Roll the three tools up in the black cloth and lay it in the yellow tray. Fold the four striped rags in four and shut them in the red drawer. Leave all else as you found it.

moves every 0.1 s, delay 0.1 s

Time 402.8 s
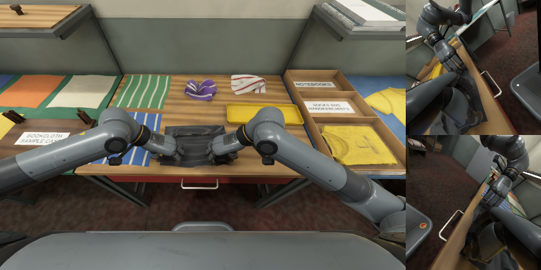C554 R515624313500600500400500504032t517523624i526571625m506571625r485572621e608593260 L469624312500600500400500497033t516478624i526429625m506429625r485429621e376569258 E500555

R499505501 L500506501
R500504501 L500504501
Lt501500500
hold
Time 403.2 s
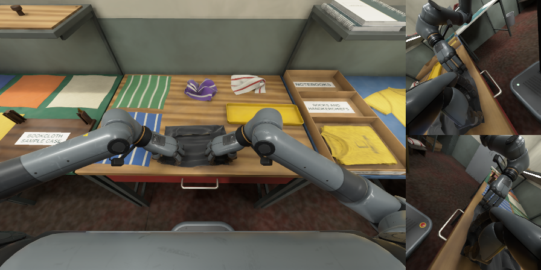C554 R515626313500600501400500504032t517522623i526571625m506571625r485572621e608594261 L469626313500600501400500497033t516478624i526429624m506429625r485429621e376571259 E500555

hold
Rt500501500i500499500m500498500r500499500 L500504500t501498500m500501500r500501500
R499503501t500504499i500497499r501493500 Lt501495499i500501500r501506500
Rt501511498i499494499m500497499 L501504500t501488498i500505499m500503499
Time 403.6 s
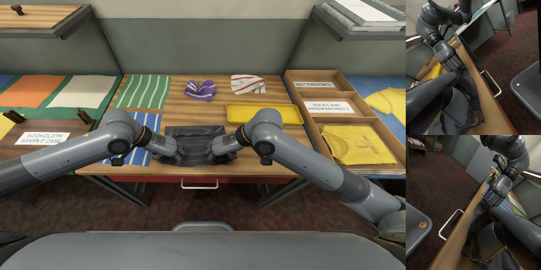C554 R515626313500600501400500504032t517522623i526571625m506570625r485571621e608594261 L469626313500600501400500497033t517478624i526429624m506429625r485429621e376571259 E500555

R499503500t502518496i499491498m500495498 Lt502481495i499509498m500505498
R499502500t502518496i499491498 L501504501t501482495i499510498m500505498r500502500
R499502500t501512497i499492498m500496499r500498500 Lm500504499r500502500
Rt500507498i499493498m500496499r500497500 L499503500i499508499m500504500r500503500
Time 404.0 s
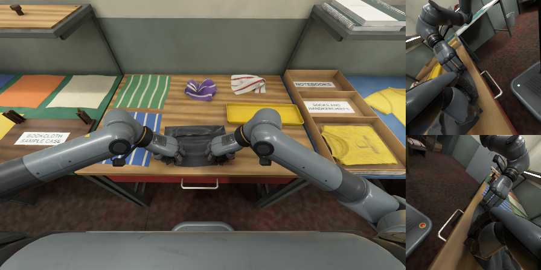C554 R514626313500600500400500504007t518540620i525563623m506565623r486565621e607594261 L470626312500600501400500497008t518459619i525436623m506434623r486435621e377571259 E500555

R499501501t500504499i499493499m500496500r500496500 L499502500t500497500
Rm500497500 Lt500497500i499507498m500503500r500503500
Rt500503499i500494499m500497500r500497500 L500503501i499507499m500503500r500503500
R500501500t500504499i499494499m500497500r500497500 Lt501497500i500506499m500504500r500504500
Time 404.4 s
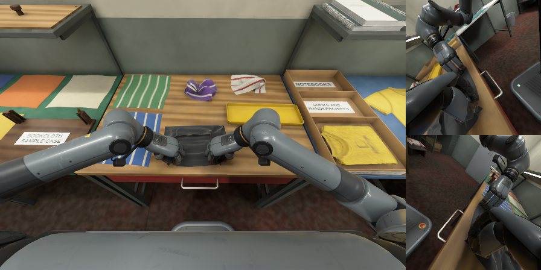C554 R514626313499600500400499504000t518544619i525559623m506561623r486561621e607594261 L471626312500600501400500497000t518455618i525440623m506438623r486438621e377572259 E500555

R499501501t500505499i499493498m500497500 L500502500t501496499i500506499
Rm500497500r500498500 Lt501495498i500506498m500503499r500503500
R499501501t501506498i499492498r500498500 L500502501t501494498i499507498m500503499r500503500
R499501500t501507498m500497500r500497500
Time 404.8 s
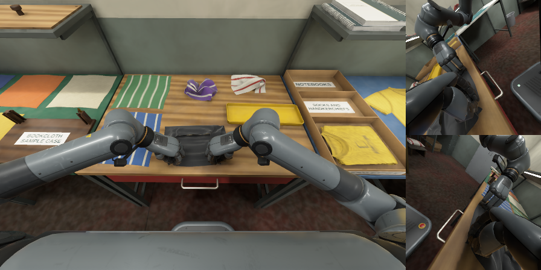C554 R513626313500600500400500504000t517544620i525558623m506558623r486558621e607594261 L471626312500600501400500497000t518455619i525442623m506442623r486443621e377572260 E500555

L501502500m500502500
R499502500t501508497i499492497m500497499r500498500 Lt501493498m500502500r500501500
Rt502509497i499491497m500497499r500498500 Li499507498r500501500
Lm500503500r500501500
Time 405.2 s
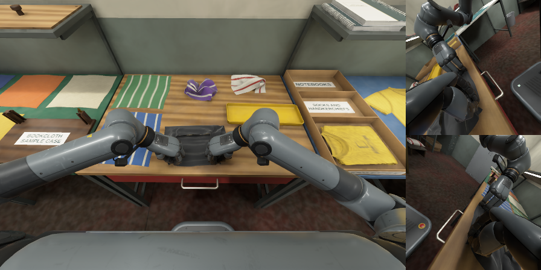C554 R513626313500600500400500504000t517544620i524557624m506557623r487555621e606595262 L471626312500600501400500497000t517455620i524443623m506443623r487444621e377573260 E500555

Lt501492497i499508498m500503499r500502500
Ri499491497m500497499r500499500 Lm500503499
R500502500 L499503500t502491497m500503499
Rt502510496m500496498 Lr500501500
Lt502490496i499508497m500503499
Lm500504499r500501500
hold
R500500500 L499501501499500500500
R500497501 L499498501t502489496
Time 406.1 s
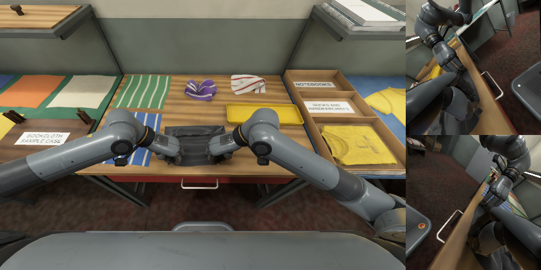C554 R513626313500600500400500504000t517544620i524557624m506556624r487553621e606595262 L471626312500600501400500497000t517456620i524444624m506444624r487447621e377572260 E500555

R500493502499499499500 L499493502499500500500i499509497
R500489503498499500500 L500489503498500500500r500501500
R500487505497500500500i499490496 L500486504497500501500m500504498
R500485506496500500500e495500511 L500485507497500501500
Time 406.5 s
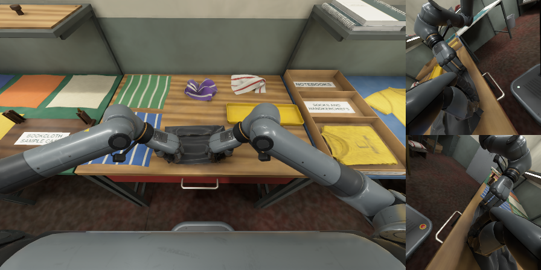C554 R513622314500600498400500503000t517544621i524557624m506556624r487553621e606594264 L471622313500600498400500497000t517456621i524444624m506444624r487448621e377572261 E500555

R500484508495500500500 L500484509495500500500i499510496
R500484510494500500500 L500483510493500500500
R500483512492500500500 L500483513492500500500
R500483515491501500500 L500483515491500500500
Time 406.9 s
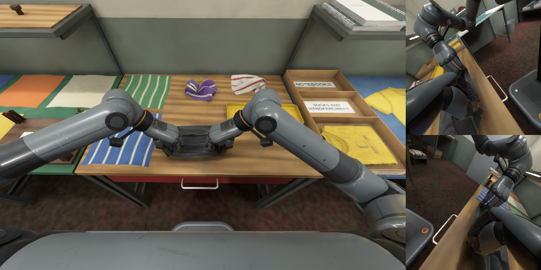C554 R513615318500599490400500503000t517544621i524557624m506556624r487553621e604593270 L471615317500599490400499497000t517456621i524444624m506444624r487448621e379570266 E500555

R500483517490500500500 L500483516490500500500
R500484518490500500500 L500484518490500500500
R500485519490501499500 L500485520490499500500
R500486521490501499500 L500486520490498500500
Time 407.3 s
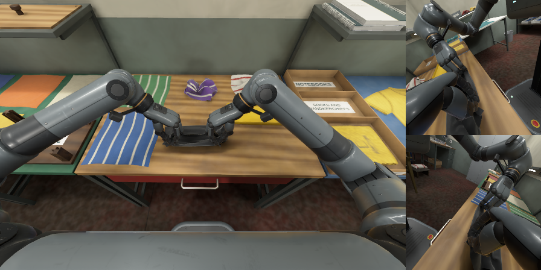C554 R513608325500597475400501504000t517544621i524557624m506556624r487553621e600590280 L471608324500597475400499497000t517456621i524444624m506444624r487448621e383571276 E500555

R499488522490502500500 L500488521490498501500
R499490523489502500500 L500490523489499501500
R500494524489502499500 L500494524489499501500
R500498525490502499500 L500498525489498501500
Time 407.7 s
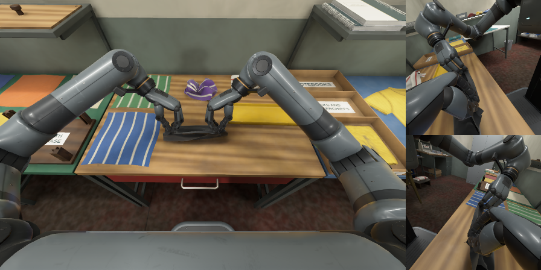C554 R513603334500591459400502506000t517544621i524557624m506556624r487553621e593586289 L471603333500591460400497495000t517456621i524444624m506444624r487448621e390571286 E500555

R500501524490501499500 L499501525490498501500
R499503524490501499500i499490497 L499502524491498501500
R499504523491501499500 L500504523491499501500
R500505522492501499500 L500505522491499500500
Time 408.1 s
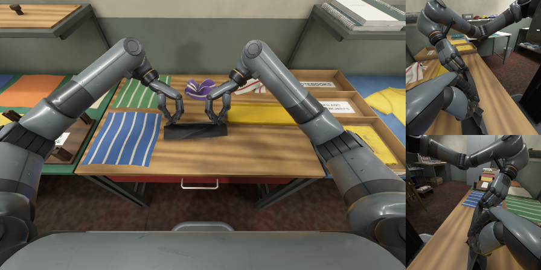C554 R513603344500584445400505508000t517544621i524557624m506556624r487553621e585582298 L471603344500584446400495493000t517456621i524444624m506444624r487448621e399571295 E500555

R500506521492502499500t502511496i499490496r500499500 L500506520492499501500
R499507519493502499500 L500507519493499501500
R499508517494501499500m500496499 L500508517494499501500
R500510515494501499500 L499510514494498502500
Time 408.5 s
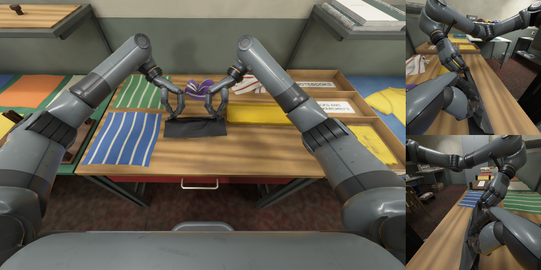C554 R512606353500576436401507509000t517544621i524557624m506556624r487552621e577578304 L471606352500576435401493492000t517456621i524444624m506444624r487448621e409570303 E500555

R500511512495501499500 L499511512495498502500
R499512510496501499500i499489496m500495498r500499500 L500511511496499501500
R499511510497501499500t502512495 L500510510497500501500
R500510509497501499500 L500510508497500501500
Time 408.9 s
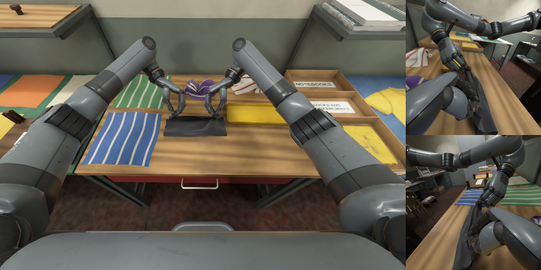C554 R512610358500571430401509510000t517544621i524557624m506556624r487552621e568575308 L471610357500571430401491491000t517456621i524444624m506444624r487448621e418569307 E500555

R500509508 L500509508497499500500
R500508507498500500500 L500509507
R500507506498500500500 L500508505499500500500
R500506504 L500507504498500501500
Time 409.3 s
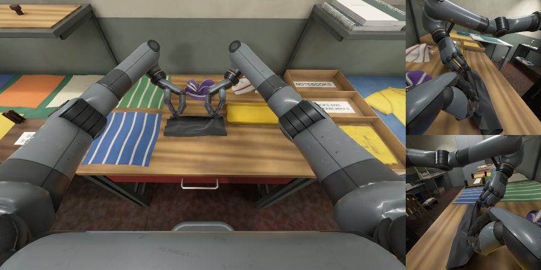C554 R512614361499568427401510510000t517544621i524557624m506556624r487551621e560571311 L471614360501568427401490490000t517456621i524444624m506444624r487448621e426568310 E500555

R500505502499500499500 L500505503
R500503501 L501503501500501500500
hold
L500500500
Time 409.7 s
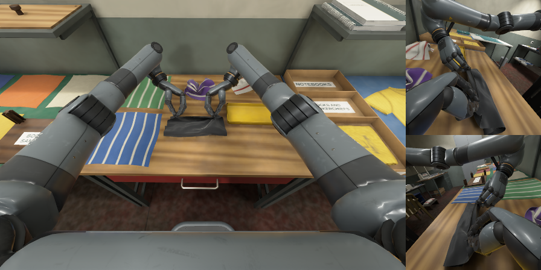C554 R512616362500567426401510510000t517544621i524557624m506556624r487551621e555567313 L471616361500567426401490491000t517456621i524444624m506444624r487448621e432567312 E500555

R500500500
hold
hold
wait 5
R500500501 L500500501500499501500
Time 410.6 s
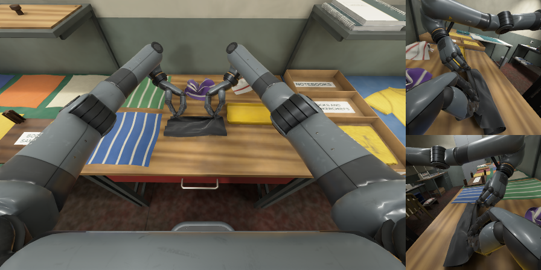C554 R512616362500567426401511510000t517544621i524557624m506556624r487551621e554567313 L471616362500567426401490491000t517456621i524444624m506444624r487448621e432566312 E500555

R500500501501501498500t501507497i499492497m500497498r500501500 L500500501500498502500t501493498i499507498m500503499r500499500
R500500501502502497500t501498501i500498499m500501500r500505500 L499500501500498502500t500503501i500501500m500499500r500495500
R501500502502503498500t500492502i500501500m500503500r499507500 L499500502501498503500t500509502i500498500m500497500r499493500
R501499503502503498500t500490502i500503500m500504500r499507500 L500500503502497503500t500510502i500497500m500496500
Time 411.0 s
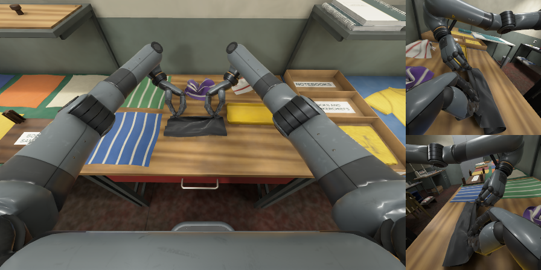C554 R512616363500568427402513512000t517542622i524557624m506556624r487554621e556568312 L470616362500567426402487489000t517457622i524444624m506444624r487445621e431567312 E500555

R501500503502503497500t500490502i500504501m500504501r500505500 L499500503501497503500t500509502i500495501m500496501r500496500
R500500503502503497500t500494501r500504500 L499500504501497502500r500497500
R500499504502502498500i500502500m500502500 L500499505502498502500m500498500r500497500
R501499505502502498500i500502500m500502500r500502500 L500498505502498503500t500502500i500499500m500498500
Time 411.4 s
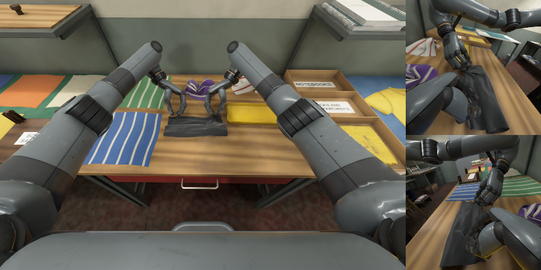C554 R513616364500570429403517517012t517532624i525561625m506561625r486561621e559570312 L470616364500569427403483484012t517467624i525439625m506439625r486439621e430567312 E500555

R501498505502503497500t500498500i500503500m500502500r500502500 L499498505502497503500t500502500i500498500m500497500r500497500
R501497505502504496500m500502500r500502500 L498498505503496504500m500499500r500499500
R500496502504507495500t500498500i500502500m500502500r500502500 L496496503505494505500t500502500i500497500m500498500r500498500
R499495499507510494500t500498500i500502500m500502500r500502500 L494494501506492505500i500498500e468501490
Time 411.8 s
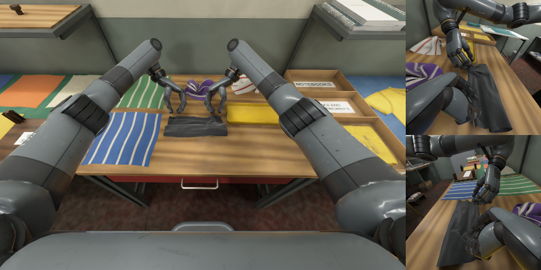C554 R513615367500573431405521523017t517530624i525563625m506563625r486563621e560569312 L470616366500572430405478478016t517469624i525437625m506437625r486437621e428566312 E500555

R499493495508512493500 L491492498507492504500t500502500m500498500r500498500
R497491493508513494500m500502500r500502500 L490490497507492504500i500499500
R496491493508513494500t500499500i500501500m500501500r500501500e529507487 L489490497507492504500m500499500r500499500
R496491492507513493500 L488490497506493504500t500501500m500499500r500499500
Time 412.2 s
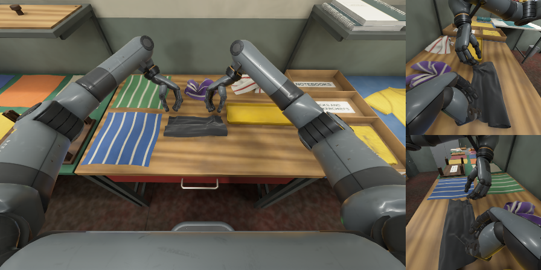C554 R512613365496581441413526542020t517529624i525565625m506565625r486566621e574576306 L466612366502579438410475464020t517471624i525435625m506435625r486435621e414566307 E500555

R495490491506513493500 L488490497506493504500
R494490491506513494500 L489490497506493504500i500499500r500499500
R494490491507513493500 L488489496506493505500
R495491491506513492500 L487490495506493505500
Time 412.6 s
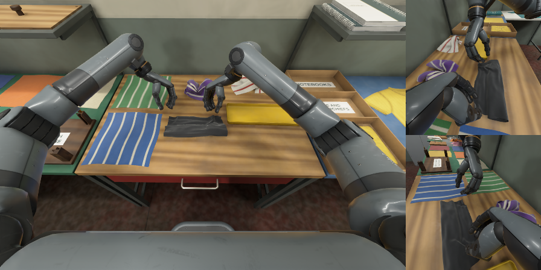C554 R510609362494587451427530561021t517528624i525566625m506566625r486566621e583577302 L461608365503584447416473453021t517472624i525434625m506434625r486434621e403565301 E500555

R494491490505513492500 L488489495506493504500
R494491490505513492500 L488489495506493504500
R494491491504513492500 L488490495505494505500
R494491491503512492500 L489491495504494505500
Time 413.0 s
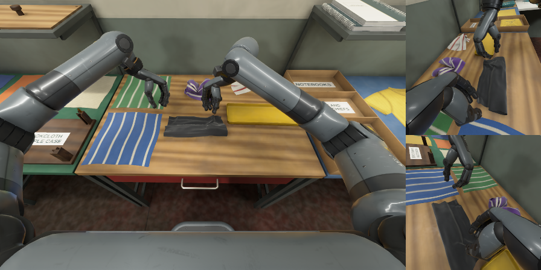C554 R507605358496591460445532577021t517528624i525566625m506566625r486566621e587577300 L455604363502589455424472441021t517472624i525434625m506434625r486434621e395562294 E500555

R496493493503509494500 L492493497504495503500
R497496495502506496500 L495495498503497502500
R499498497 L497497498
R500500499500500499500
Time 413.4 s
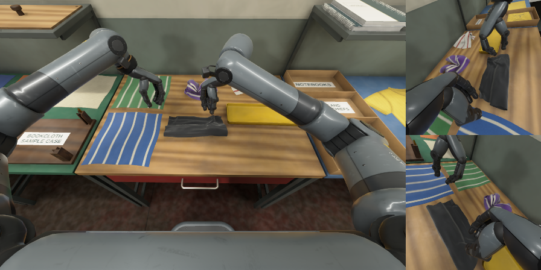C554 R506602356499593463458533584021t517528624i525566625m506566625r486566621e587575301 L452601362500592460429472435021t517472624i525434625m506434625r486434621e390560290 E500555

hold
hold
R498499499501501500500t500498500i500502500m500502500r500502500
R496499497502503499500
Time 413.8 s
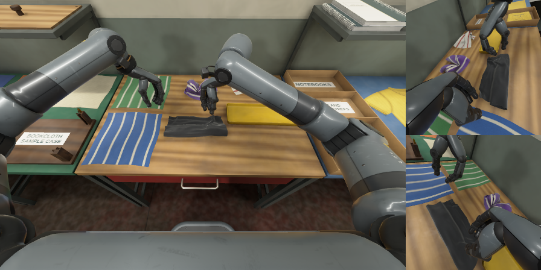C554 R506603355500593463458533585021t517528624i525566625m506566625r486566621e587575301 L452601362500591459429471436021t517472624i525434625m506434625r486434621e390560290 E500555

R493501496504504498500t500495500i500505500m500505500r500505500
R491502495505506498500t500498500i500502500m500502500r500502500
R489502494506507498500t500494500i501506500m500506500r499506500 L500500500
R489503493507507498500t500498500i500501500m500501500r500501500
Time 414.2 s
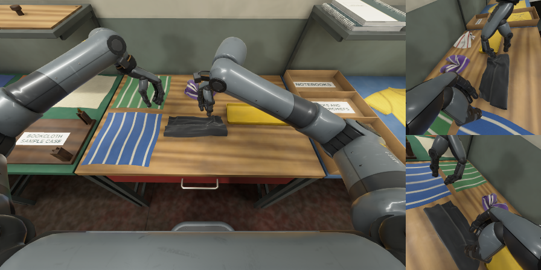C554 R502603354500595469466529589029t516524624i526570625m506570625r485570621e586576301 L452601362500591459429471436021t517472624i525434625m506434625r486434621e390560290 E500555

R489504493507507498500t500494500i501506500m500506500r499506500
R489506494507507498500t500498500i500501500m500501500r500501500
R489508494507507498500t500494500i501506500m500506500r499506500
R490510494507508498500t500499500i500501500m500501500r500501500
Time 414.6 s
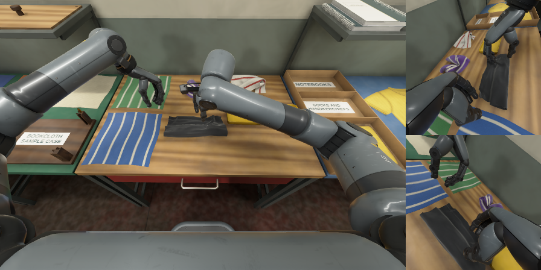C554 R497605352500598480476519595039t516519624i526574625m506574625r485575621e584578301 L452601362500591459429471436021t517472624i525434625m506434625r486434621e390560290 E500555

R490512494507508498500t500494500i501506500m500506500r499506500
R489513494507508499500t500498500i500501500m500501500r500501500
R490516494507508500500t500493500i501506500m500506500r499506500
R491518495507507500500t500498500i500501500m500501500r500501500e494508498
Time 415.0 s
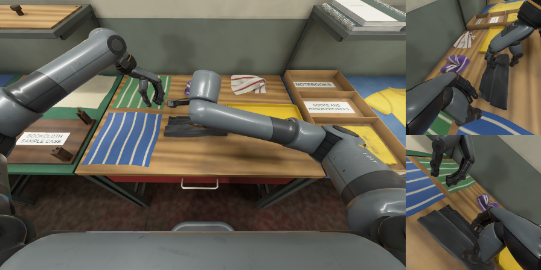C554 R492612349500600492490508599049t516514624i527580625m506580625r484580621e580582301 L452601362500591459429471436021t517472624i525434625m506434625r486434621e390560290 E500555

R494519496506506500500t500494500i501506500m500506500r499506500e496506498
R496518497504504500500t500498500i500502500m500502500r500502500
R497515498503502500500t501493500i501507500m500507500r499507500
R498510499502501500500t501491500i501509500m500509500r499509500
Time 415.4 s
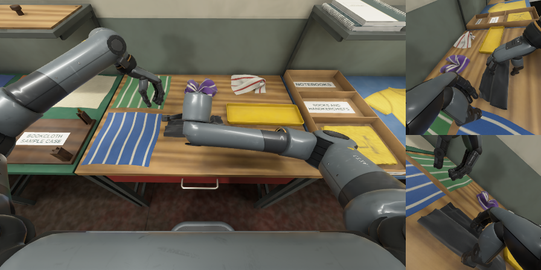C554 R490619348500600499497501600057t516510624i527584625m506584625r484584621e578584300 L452601362500591459429471436021t517472624i525434625m506434625r486434621e390560290 E500555

R499505500501501500500
hold
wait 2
R501501500
R500503500
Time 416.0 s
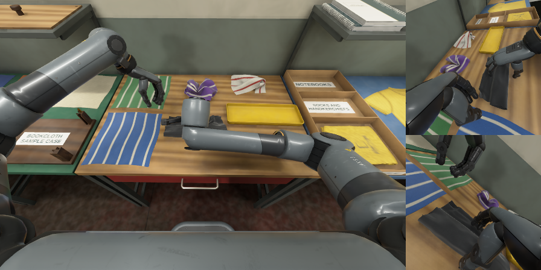C554 R490621348500600500498500600075t517501624i528592625m506592625r483593621e578586299 L452601362500591459429471436021t517472624i525434625m506434625r486434621e390560290 E500555

R500506500
R500507500
R500508500
R500507499
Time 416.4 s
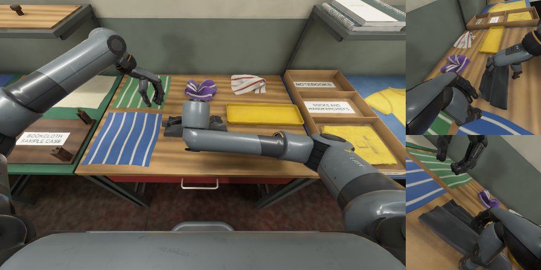C554 R490623348500600500498500600075t517501624i528592625m506592625r483593621e578586299 L452601362500591459429471436021t517472624i525434625m506434625r486434621e390560290 E500555

R500506499
R500504500
hold
R500501500
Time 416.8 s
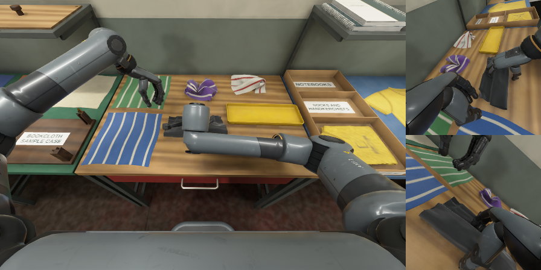C554 R490626348500600500498500600075t517501624i528592625m506592625r483593621e578587298 L452601362500591459429471436021t517472624i525434625m506434625r486434621e390560290 E500555

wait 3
Rt500502500i500499500m500498500r500498500
Ri500501500m500499500r500495500
Rt500505500i500499500m500498500
Rt499500500i500501500m500499500r500499500
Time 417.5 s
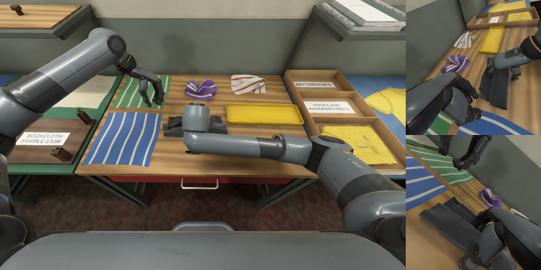C554 R490626348500600500498500600073t517502624i528592625m506592625r484590621e578587298 L452601362500591459429471436021t517472624i525434625m506434625r486434621e390560290 E500555

Rt500504500i500498500m500498500r500498500
Rt500499500i500499500m500499500r500502500
Rt500502500i500501500r500498500
Rt500504500i500499500m500498500r500498500
Rt500500499i500497500r500500499
Rt500499500r500502500
Rt500499500i500497500m500498500r500501500
Rt500503500i500501500m500499500r500497500
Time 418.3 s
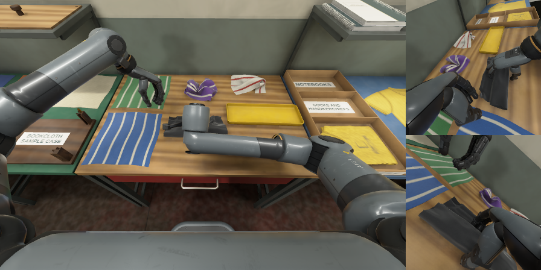C554 R490626348500600500498500600067t517505623i527589625m506589625r484589621e578587298 L452601362500591459429471436021t517472624i525434625m506434625r486434621e390560290 E500555

Rt500507500i500501500m500499500
Rt500502500i500497500m500497500
Ri500497500
Ri500497500
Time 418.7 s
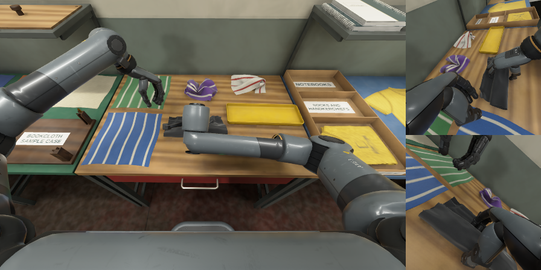C554 R490626348500600500498500600061t517510624i527587625m506587625r484585621e578587298 L452601362500591459429471436021t517472624i525434625m506434625r486434621e390560290 E500555

Rt500503500i500501500r500497500
Rt500499500i500499500r500500501
Rt500501500i500498500m500498500r500499500
Ri500497500
Rt500503500i500501500m500499500r500496500
Rt500506500i500499500m500499500
Rt500506500m500498500r500497500
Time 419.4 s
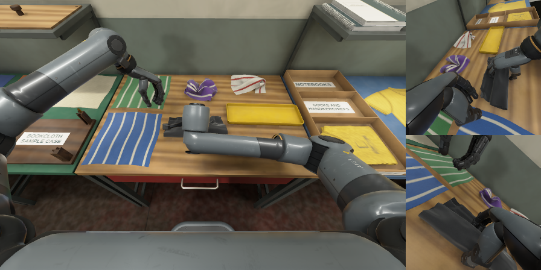C554 R490626348500600500498500600058t517510624i527585625m506584625r484583621e578587298 L452601362500591459429471436021t517472624i525434625m506434625r486434621e390560290 E500555

Rr500498500
Rt500504500i500498500m500497500r500498500
Ri500497500r500497500
Rm500498500
Rm500498500r500497500
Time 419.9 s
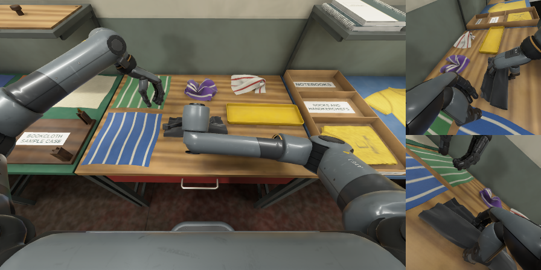C554 R490626348500600500498500600047t517518624i527582625m506581625r485578621e578587298 L452601362500591459429471436021t517472624i525434625m506434625r486434621e390560290 E500555

Rm500498500r500497500
Rm500498500
Rt500503500i500497500m500498500
Rt500504500m500498500r500499500
Rt500504499i500497499m500497499r500498500
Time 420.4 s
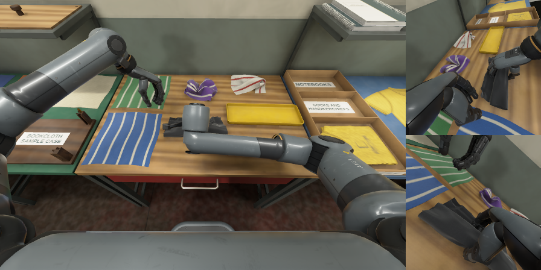C554 R490626348500600500498500600043t517519624i527580625m506578625r485575621e578587298 L452601362500591459429471436021t517472624i525434625m506434625r486434621e390560290 E500555

Rt500504499i500497499r500497500
Ri500497500m500497500
Rt500503500i500498500
Rr500498500
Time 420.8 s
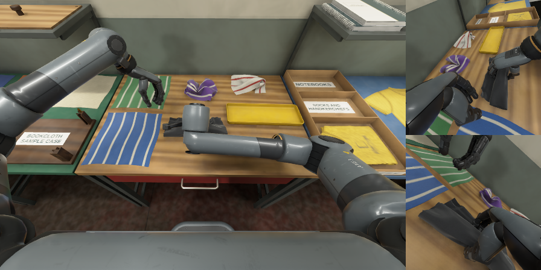C554 R490626348500600500498500600038t517521623i526577625m506576624r485573621e578587298 L452601362500591459429471436021t517472624i525434625m506434625r486434621e390560290 E500555

Rt500504500i500498500m500498500r500498500
Ri500498500r500498500
Ri500497500m500498500r500498500
Rt500505499r500498500
